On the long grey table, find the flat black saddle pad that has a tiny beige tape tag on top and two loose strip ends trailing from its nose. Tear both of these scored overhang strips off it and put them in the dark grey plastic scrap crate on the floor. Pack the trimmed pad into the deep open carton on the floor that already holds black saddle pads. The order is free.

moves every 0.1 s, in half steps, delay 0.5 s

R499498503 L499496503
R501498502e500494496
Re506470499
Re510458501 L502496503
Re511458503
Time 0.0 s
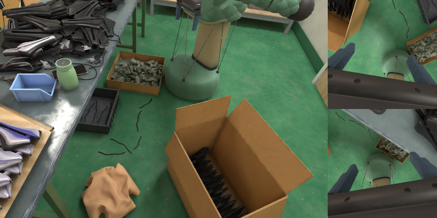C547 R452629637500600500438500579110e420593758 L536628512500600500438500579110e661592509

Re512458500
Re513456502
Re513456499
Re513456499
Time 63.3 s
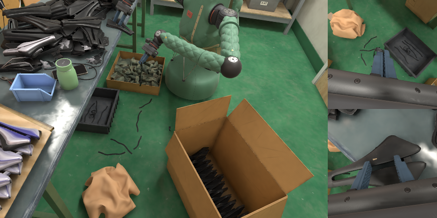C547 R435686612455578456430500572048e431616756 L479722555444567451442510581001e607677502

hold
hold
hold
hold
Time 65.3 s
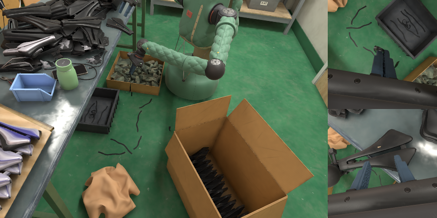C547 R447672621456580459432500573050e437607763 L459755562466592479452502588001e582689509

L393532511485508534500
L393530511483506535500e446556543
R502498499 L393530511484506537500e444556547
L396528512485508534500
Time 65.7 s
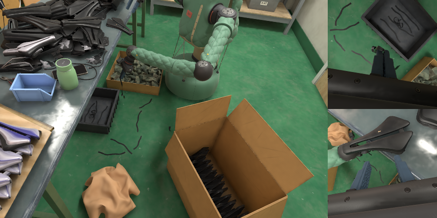C547 R458669628456580459432500574050e439605768 L439766566458589481457499590001e569697516

L398530511486508531500
L403542512487506529500e445568564
L414554511487506521500e447564568
L433566509488506512500e450556566
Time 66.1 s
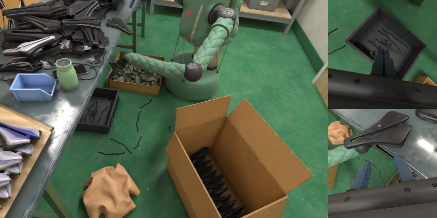C547 R460668630456580459432500574050e440604768 L416774568437574475462499592001e558707524

L455574506492504502500e455542558
L476580502494504494500
L488586503495504487500
L498590501496502481500e463520547
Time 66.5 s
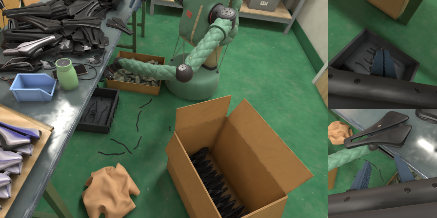C547 R461668630456580459432500574050e440604768 L395783571423557473467500594001e547720537

L504592500499500478500e461516548
L504588500499500478500e461518553
L505590501498502476500e461522560
L506592499498502476500e459526565
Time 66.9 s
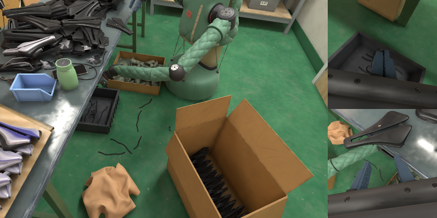C547 R461668630456580459432500574050e440604768 L386800572422556472470506595001e539727547

R503498501 L506586499499502478500e461530569
L506580503498500480500e466534573
L505560501497500483500e470530568
L504532500e481522546
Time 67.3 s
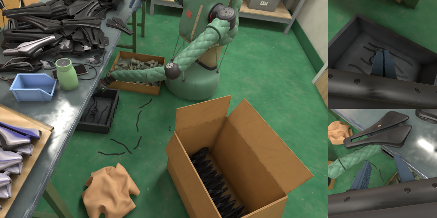C547 R461668630456580459432500574050e440604768 L386821572432567472472512595001e532730557

hold
L503498501
hold
hold
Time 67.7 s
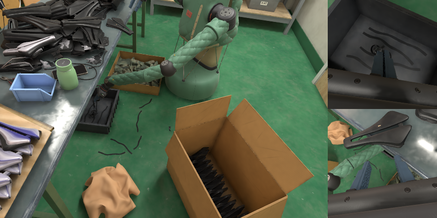C547 R461668630456580459432500574050e440604768 L387840572443577471476518595001e526735569

hold
R503498498
R505496497 L503496498
hold
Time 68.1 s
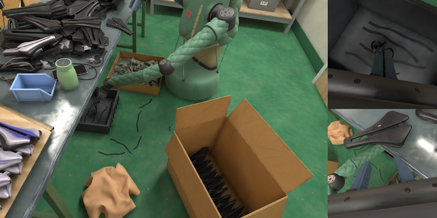C547 R461668630456580459432500574050e440604768 L387843572445578471476519595001e526736570

hold
R502498499
hold
hold
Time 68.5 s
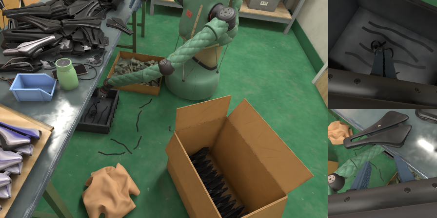C547 R461668630456580459432500573050e440604767 L387843572445578471476519595001e526736570

hold
hold
hold
hold
